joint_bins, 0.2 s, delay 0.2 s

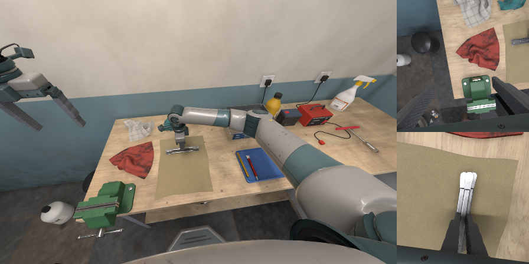R joints 68 12 -85 86 68 -89 -17, 596 21 932, 1 0 -100, 100 0 1, 12. L joints 122 66 -106 111 -74 97 -136, 514 415 1260, 0 0 -100, 0 -100 0, 128. Torso joints 857. Base. Head -8 48. Camera 134 -8 1580, 66 -9 -75, -14 -99 0

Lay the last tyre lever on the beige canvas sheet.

127 128 127 127 127 129 127 0 128 128 128 128 128 128 128 255 128 128 128 128 128 128
